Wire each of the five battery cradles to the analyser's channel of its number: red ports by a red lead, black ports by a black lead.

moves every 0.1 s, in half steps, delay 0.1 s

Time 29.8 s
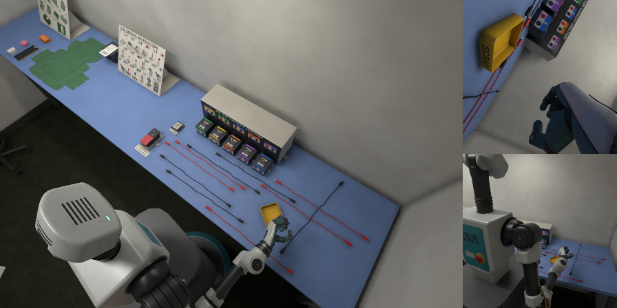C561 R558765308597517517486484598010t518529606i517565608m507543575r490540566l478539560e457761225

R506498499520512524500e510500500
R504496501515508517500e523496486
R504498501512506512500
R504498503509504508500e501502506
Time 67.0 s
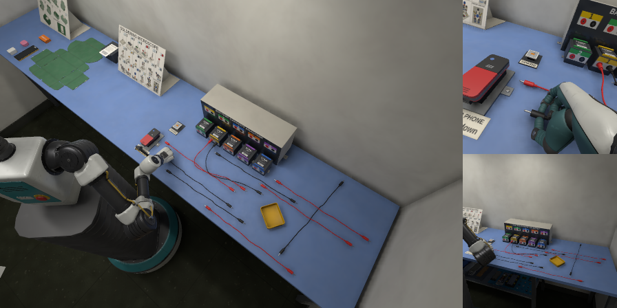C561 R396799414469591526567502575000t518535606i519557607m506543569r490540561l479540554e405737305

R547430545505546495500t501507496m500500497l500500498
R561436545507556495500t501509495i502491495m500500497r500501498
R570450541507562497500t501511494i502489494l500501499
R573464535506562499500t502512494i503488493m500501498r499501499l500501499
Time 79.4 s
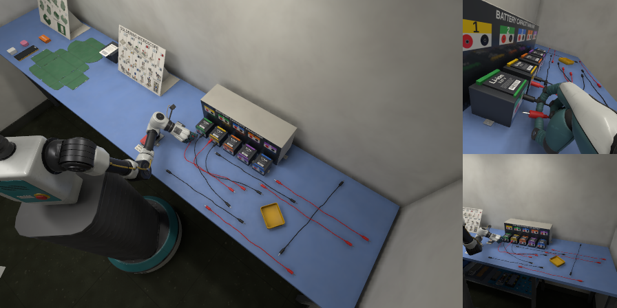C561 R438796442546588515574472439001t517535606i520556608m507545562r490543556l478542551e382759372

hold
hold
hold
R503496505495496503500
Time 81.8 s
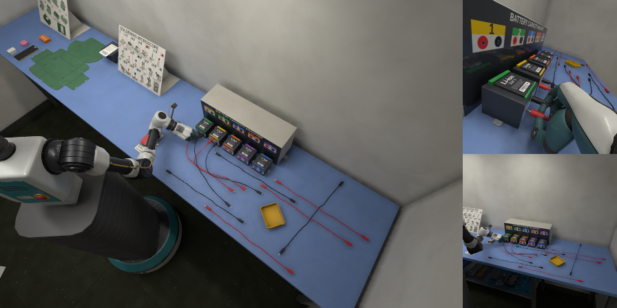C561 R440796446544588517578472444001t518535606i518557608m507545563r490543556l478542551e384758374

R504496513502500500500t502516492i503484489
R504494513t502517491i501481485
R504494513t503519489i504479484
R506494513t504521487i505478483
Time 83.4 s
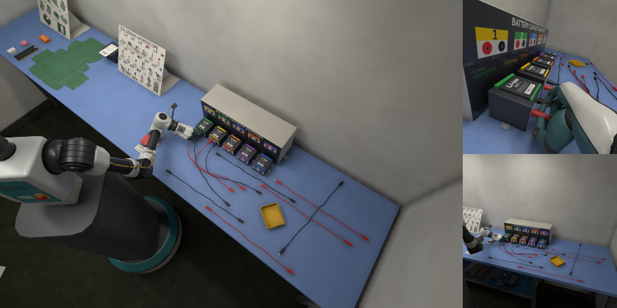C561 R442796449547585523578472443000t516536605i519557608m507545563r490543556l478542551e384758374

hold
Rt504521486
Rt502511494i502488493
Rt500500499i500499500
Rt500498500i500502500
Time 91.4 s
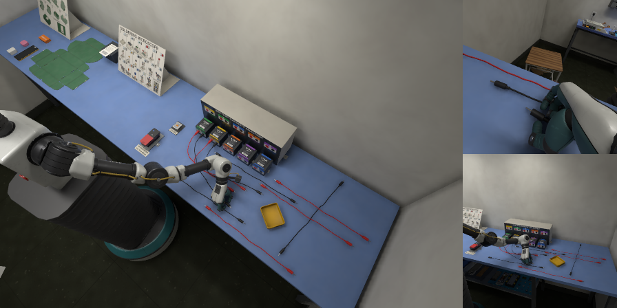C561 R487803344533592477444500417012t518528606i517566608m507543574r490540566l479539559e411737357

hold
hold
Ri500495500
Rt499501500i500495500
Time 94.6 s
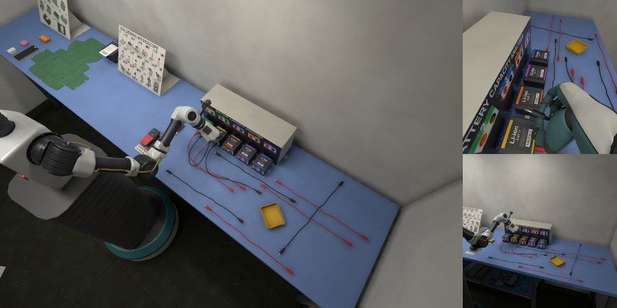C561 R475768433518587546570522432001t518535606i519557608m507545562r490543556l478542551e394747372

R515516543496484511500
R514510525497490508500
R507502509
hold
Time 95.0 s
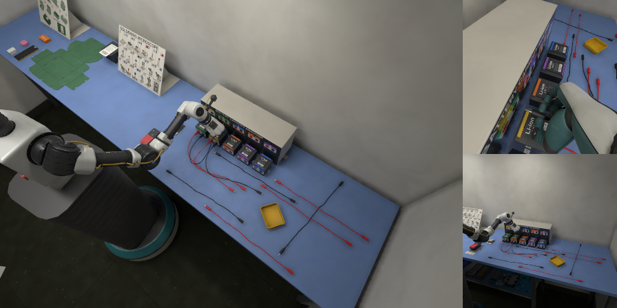C561 R477772441506589545575526439001t518535606i519557608m507545562r490543556l478542551e396741381

hold
hold
R503498507498498502500
R510498514495494503500
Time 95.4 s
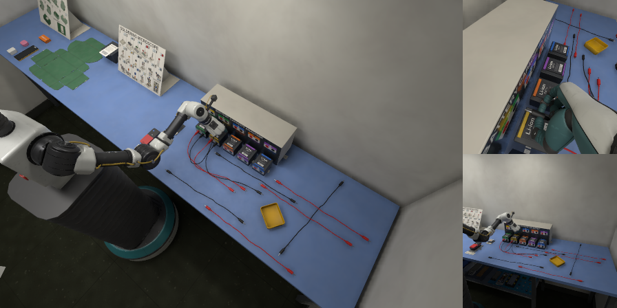C561 R477772441506589545575526439001t518535606i519557608m507545562r490543556l478542551e396741381

R511498516495494503500
R508496514
R506496511
R505496509
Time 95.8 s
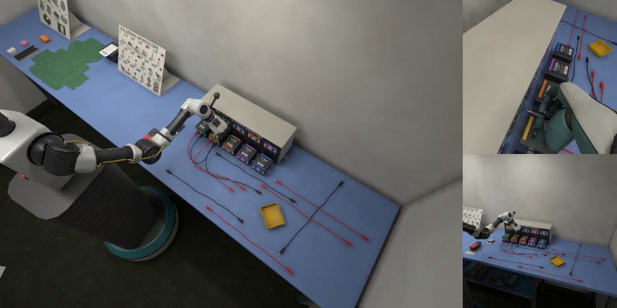C561 R480772444503590543576526441001t518535606i519557608m507545562r490543556l478542551e398737386

hold
hold
hold
R496494501503500496500t504521487i504480486
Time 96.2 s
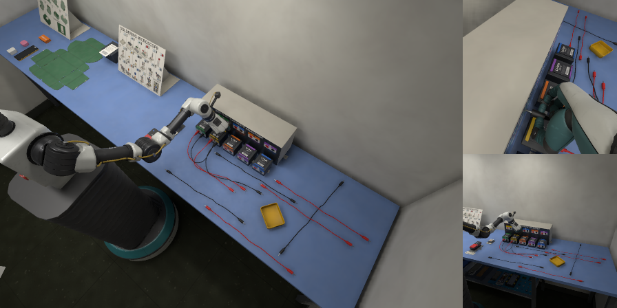C561 R481772445503590543576526441001t517535606i519557608m507545562r490543556l478542551e398735387

R495492503507502495500t504522485i504479484
R497492506505502495500
R501492506
R503492509
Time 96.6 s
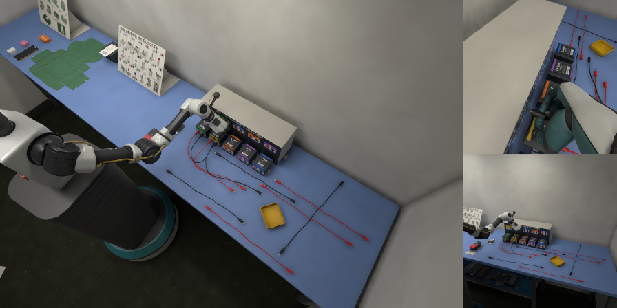C561 R481772446506589545576526440000t518536605i518557608m507545562r490543556l478542551e398737386

R504492511
R506492513
R504492513
R505490515
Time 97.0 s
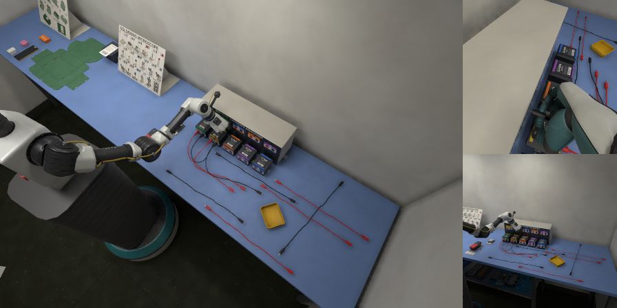C561 R482772447506589545576525440000t517536605i518557608m507545562r490543556l478542551e398735389

R505490517
R507490519
R508490522
R508490524
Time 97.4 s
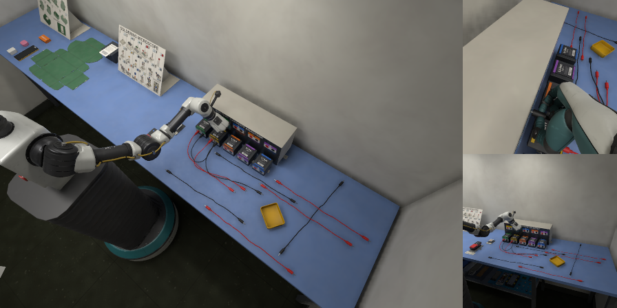C561 R482772448506589545576526440000t516537605i518557608m507545562r490543556l478542551e398733390

R508488522
R506488521
R505488519505498497500
R501492508509500493500
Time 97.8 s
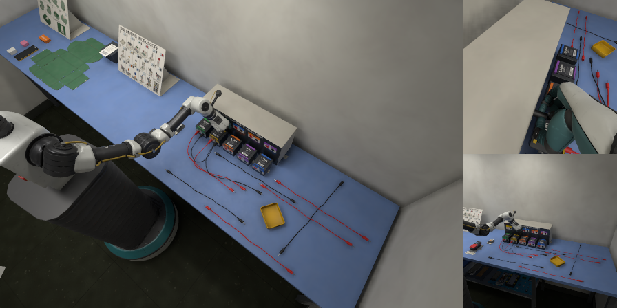C561 R483772449506589545576526440000t515537605i518558608m507545562r490543556l478542551e398732391

R496492499514502490500
R496492499510502492500
hold
hold
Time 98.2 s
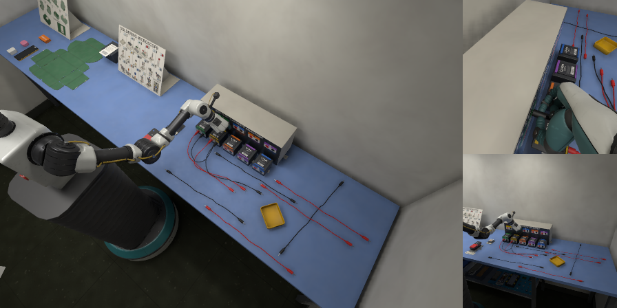C561 R483772448511586551576526440000t516537605i518558608m507545562r490543556l478542551e397737386

R497492504t503516490i504482488
Rt501506497i501493497
Rt500499500i500501500
R498492502t500497500i500503500
Rt501495501i500504499
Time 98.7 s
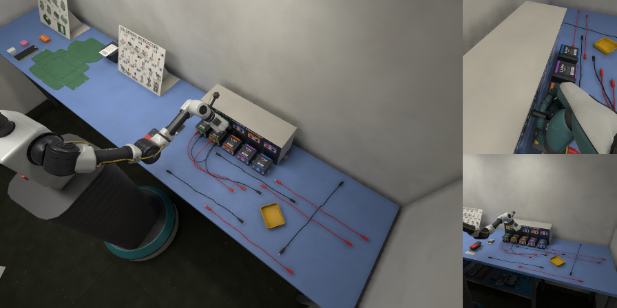C561 R483772448511585551576526441002t515536605i518559609m507545562r490543556l478542551e397737386

Rt501490501i499508499m500499505r500500503l500500503
Rt501494501i499508499m500498507r500499504l500499503
Ri499504499m500499508r500498507l501498506
R497494495t501500500m500500506r500499504l500499503
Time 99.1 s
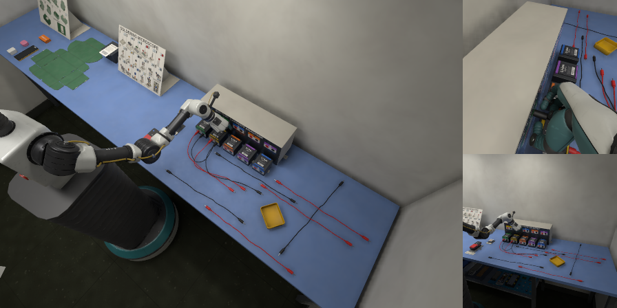C561 R483772449511585551576526441013t516527606i517568608m507543569r490541560l478540554e397737387

R494484489i500498500m500500505r500501504
R489474482500502500500r500500502l500500502
R489470472500504500500r500500502
R492468462500508500500
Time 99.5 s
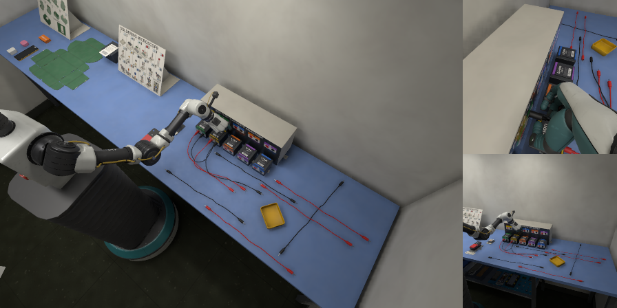C561 R482768446511585551576526440012t517527606i517566608m507543574r490541564l478540557e397739384

R498472441496516501500r500499501l500500501
R502478421493524503500r500499501l500500501
R498494404491532507500r500499501
R496506398488536508500
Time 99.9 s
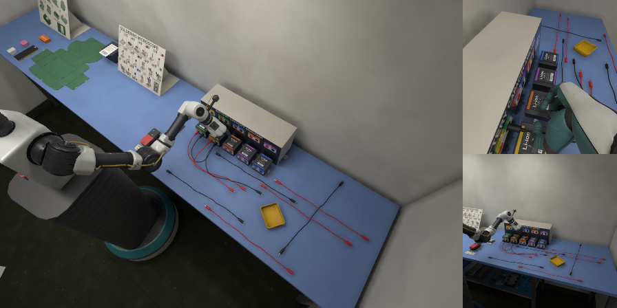C561 R482765430517588545564525428012t517527606i517566608m507543574r490540565l478540559e400741375

R494512397489538506500r500500501
R493512401489540504500l501499501
R494508418491534503500
R496504440494526501500
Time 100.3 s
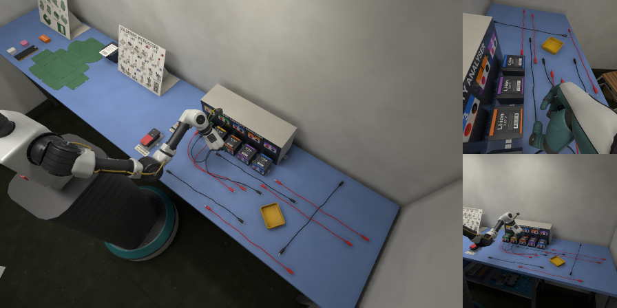C561 R482768412524591534544521413012t517527606i517566608m507543574r490540566l479539559e401743367

R496500467496514501500
hold
hold
R498496500500500500500
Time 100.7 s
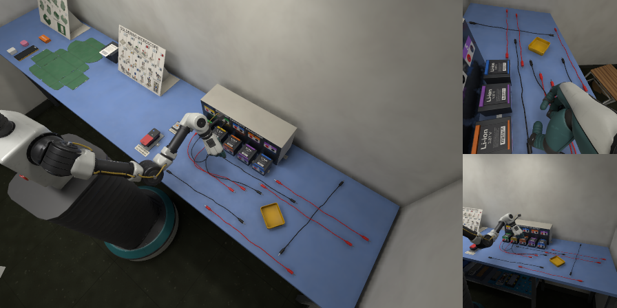C561 R482768406526592530536519409012t517527606i517566608m507543574r490540566l479539560e402744363

R498496500
B500498501
B498493504
B497486508
B495478512
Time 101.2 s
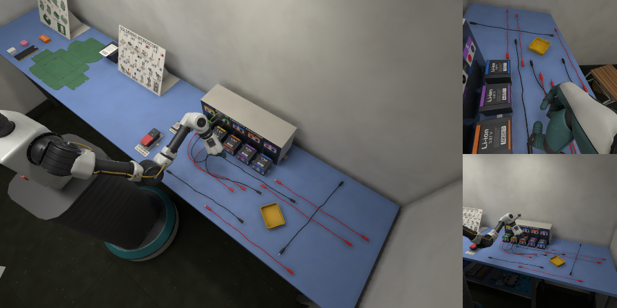C561 R482768406526592530537519409012t517527606i517566608m507543574r490540566l479539560e405743362

B494471515
B492466518
B491461521
B491458522
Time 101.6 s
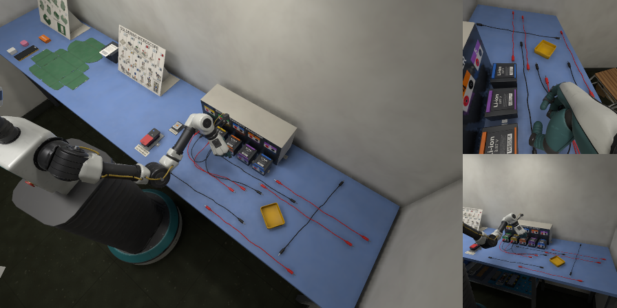C561 R491769406524592532541520411012t517527606i517566608m507543574r490540566l479539560e416743358

B491456523
B491457524
B491458523
B492460522
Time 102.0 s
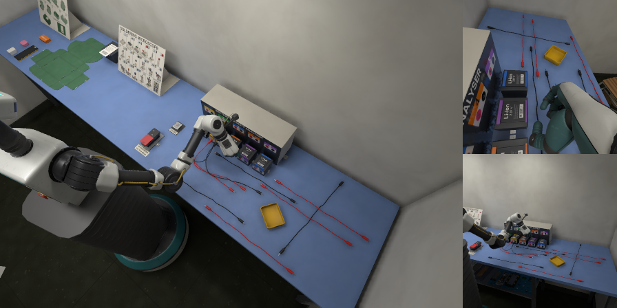C561 R502768406522592533547520414012t517527606i517566608m507543574r490540566l479539560e430743353

B493464519
B493469517
B494476513
B496484509
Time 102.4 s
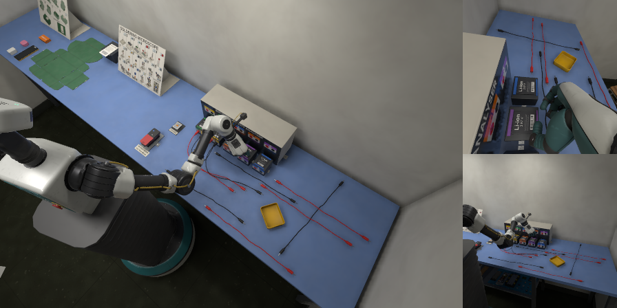C561 R511769407520592534552520417012t517527606i517566608m507543574r490540566l479539560e441744351

B498491505
hold
hold
hold
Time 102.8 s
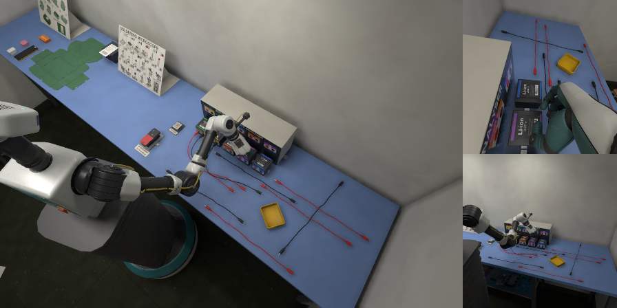C561 R512768407520592535553520417012t517527606i517566608m507543574r490540566l479539560e442744350

hold
hold
hold
hold
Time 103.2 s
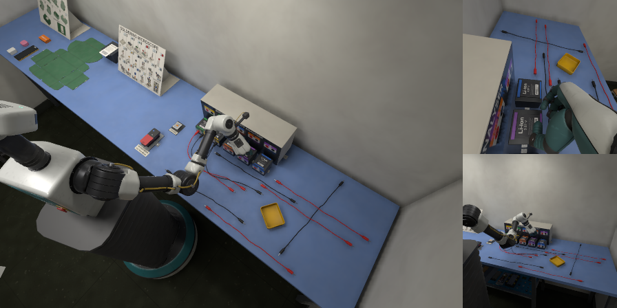C561 R513768407520592534553520417012t517527606i517566608m507543574r490540566l479539560e443743350

hold
hold
hold
R506508477498512498500
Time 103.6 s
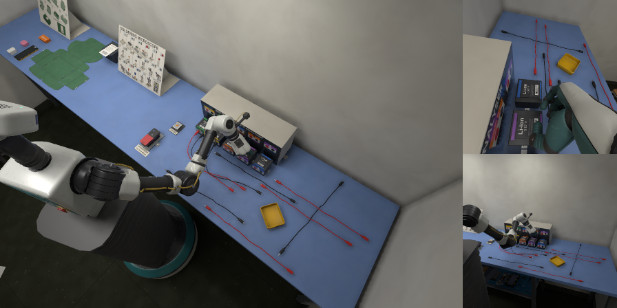C561 R512768407520592534553520417012t517527606i517566608m507543574r490540566l479539560e443743350

R515520452495526495500
R524532423491538492500
R528536407490546490500
R534538396488550488500
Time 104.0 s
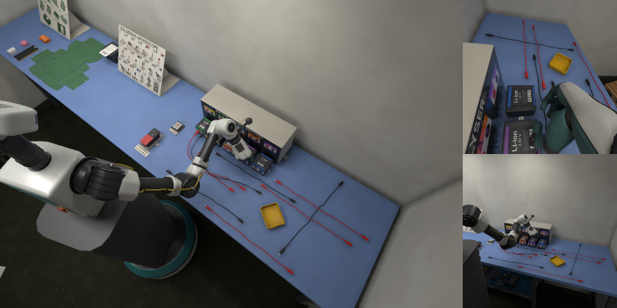C561 R517774396529592526536514408012t517527606i517566608m507543574r490540566l479539560e444744345

R534534396486550487500
R532538396486550489500
R523542401485548493500
R510550417488542500500
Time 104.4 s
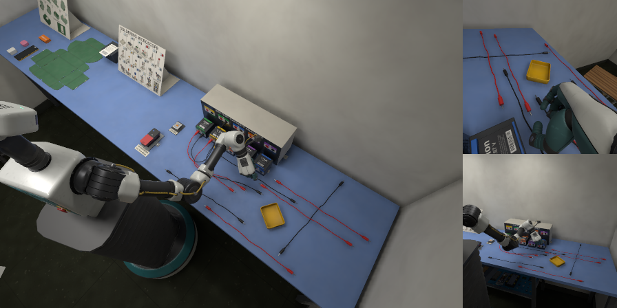C561 R525782374542591504502504400012t517527606i517566608m507543574r490540566l479539560e448742341

R499554437491536503500
R494550464497528504500
R494538487502518502500
R496520499
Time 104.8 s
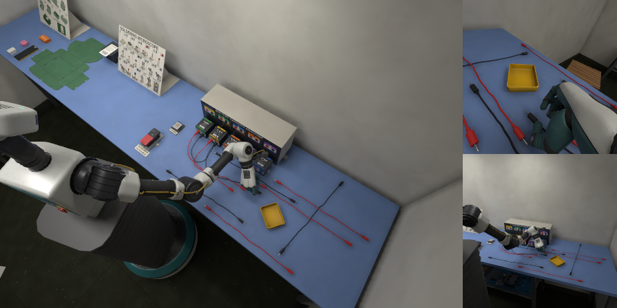C561 R525793362540591490479499402012t517527606i517566608m507543574r490540566l479539560e448741345

R498504500502502500500
hold
hold
R496496499
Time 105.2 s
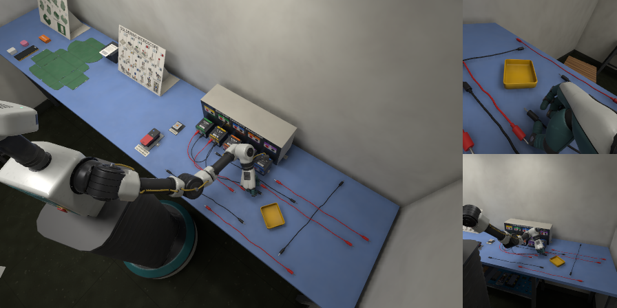C561 R525795362539592490476500403012t517527606i517566608m507543574r490540566l479539560e448740346

R501504494500492500500
R506520487500480500500
R509532483500476498500
R504534489500484498500
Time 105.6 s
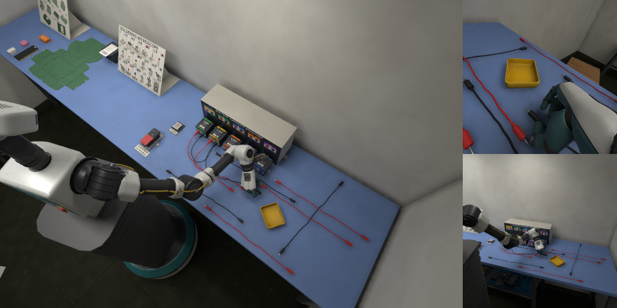C561 R527799361540592494485500401012t517527606i517566608m507543574r490540566l479539560e447743342

R501524496500492500500
hold
hold
hold
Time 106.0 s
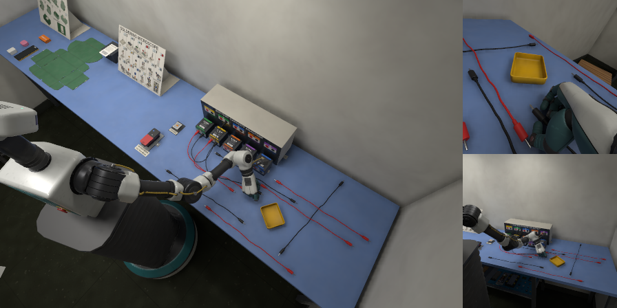C561 R527803360540592496490500400012t517527606i517566608m507543574r490540566l479539560e446743342

hold
Rt500505500i500495500
hold
hold
Ri500495500
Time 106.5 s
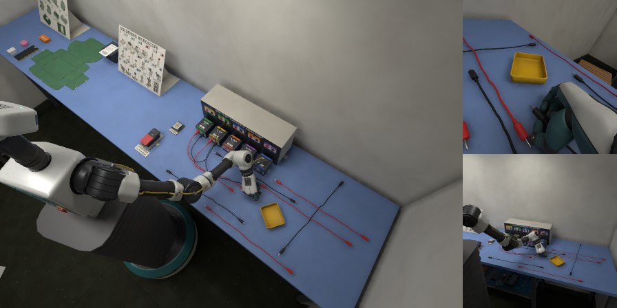C561 R527803360540592496490500400007t517531606i518563608m507543574r490540566l479539560e446743342

Rt500501500
Rt500502500i500495500
Rt501501499i501498499
Rt501507496i501492495m500500498r500500497l500501498
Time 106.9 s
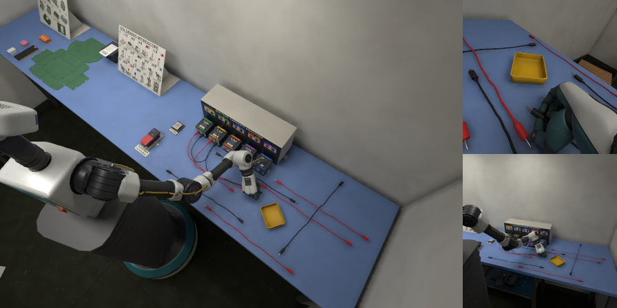C561 R527803360540591496490500400003t517533607i518559608m507543574r490540566l479539560e446743342

Rt502513492i503487491m500500497l500500497
Rt502515492i503486491m500500497r500500497l501500497
R496494499500500498500t502515493i503485492m500500497r500500497l501500497
R496480499499494494500m500500497r500500497
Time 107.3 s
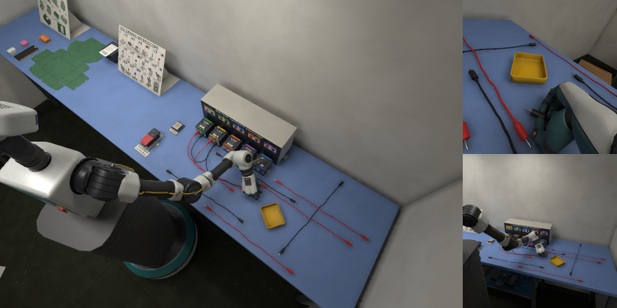C561 R527803360540591496490500400001t518535605i519557607m507544571r490540563l479539557e446743342

R495462503498488489500i503485491m500500497r500500497l500500498
R491438517500484486500t502515492m500500497r500500497l500500498
R486420534503480482500
R475408552506476479500m500500497r500501497l500501498
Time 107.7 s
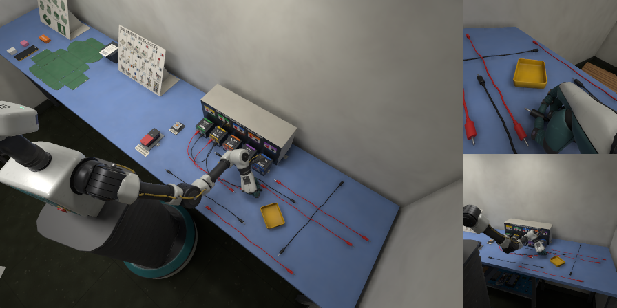C561 R527794363548588500499500400000t518535606i519557608m507544567r491540560l479539554e445746333

R461406562508474479500
R444408567511470482500m500500497l500501498
R433414568513468484500m500501498r499501499
R426424566519468487500
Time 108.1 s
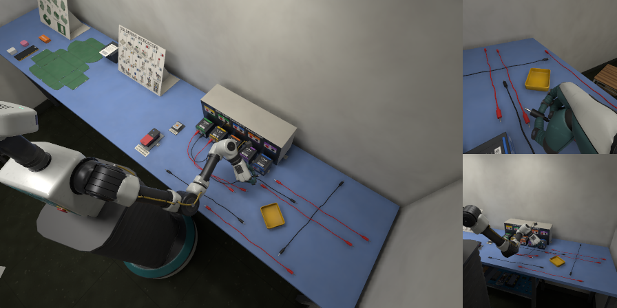C561 R519776376558580516519505402000t517535606i519557608m507544564r491541557l479540552e442749328

R421430567522468490500
R417442571523468496500m500501499r500501499l500501499
R414452576524466502500
R415466583523468510500
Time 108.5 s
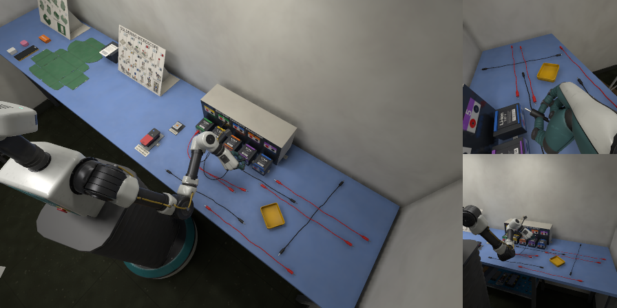C561 R502762391555573540541518411001t517535606i519557608m507545563r490542556l478541551e433754329

R416478585522468514500
R417490591519468520500
R421502594517470521500
R422506598514470525500
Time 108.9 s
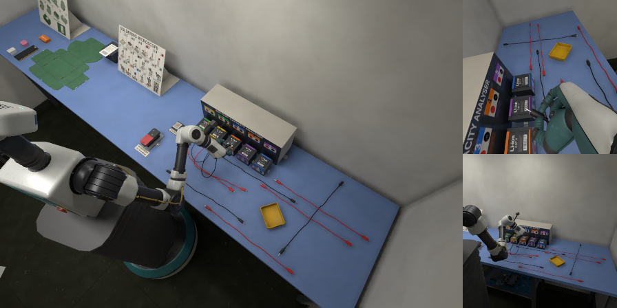C561 R484759409536571561556536426001t517535606i519557608m507545562r490542556l478542551e421758340

R426508599512470524500
R430506601510472526500
R431506604508472526500
R434518598501474527500
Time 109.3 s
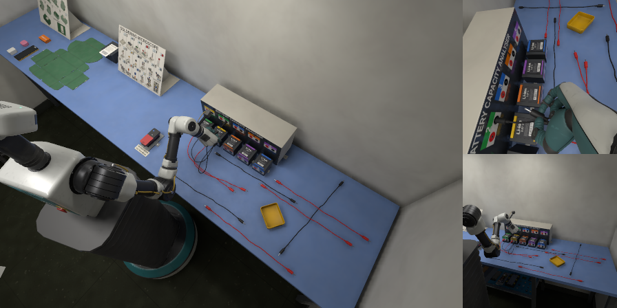C561 R469761431510570571562552441001t517535606i519557608m507545562r490542556l478542551e412756355

R437534593497474528500
R451540585496478526500
R466536577496482522500
R490524559495488515500
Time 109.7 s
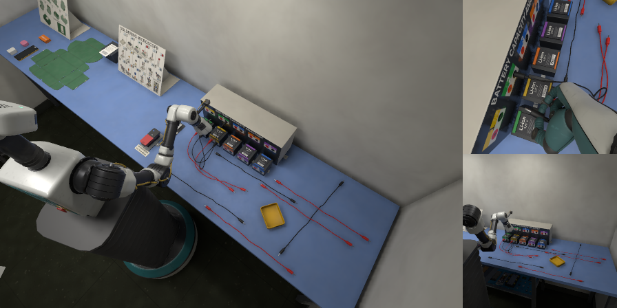C561 R457767447487570570561561450001t517535606i519557608m507545562r490542556l478542551e409753365

R508514538494494509500
R511506518
hold
hold
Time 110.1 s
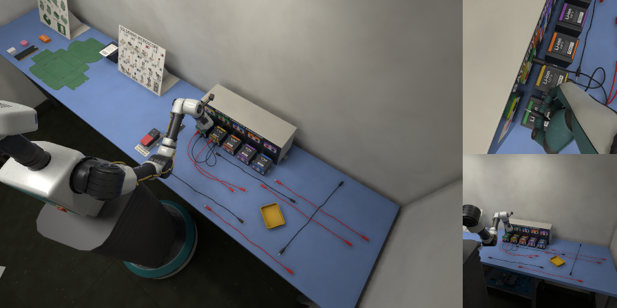C561 R457772457478571566559564451001t517535606i519557608m507545562r490542556l478542551e412747372

hold
hold
hold
hold
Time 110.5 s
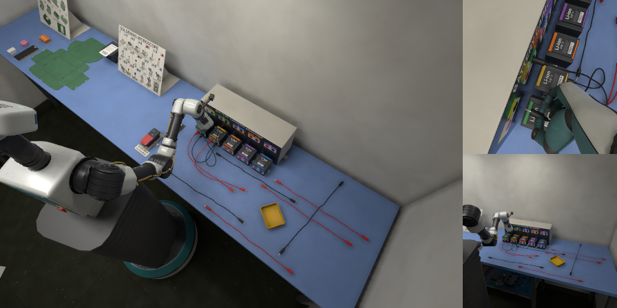C561 R457772457478571567559564451001t517535606i519557608m507545562r490542556l478542551e412747372

hold
hold
R503498505502490498500
R510498512502480498500
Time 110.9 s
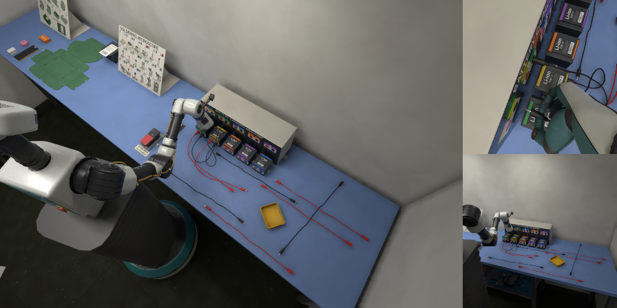C561 R457772457478571567559564451001t517535606i519557608m507545562r490542556l478542551e412747372

R512498514502482498500
R510498512502488498500
R507498509
R505496509
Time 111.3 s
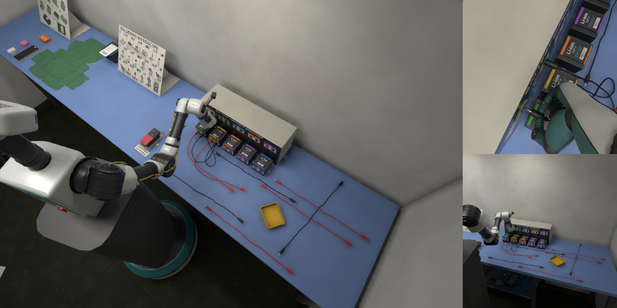C561 R459772460471570565565564459001t517535606i519557608m507545562r490542556l478542551e415746373

hold
R500496502
hold
hold
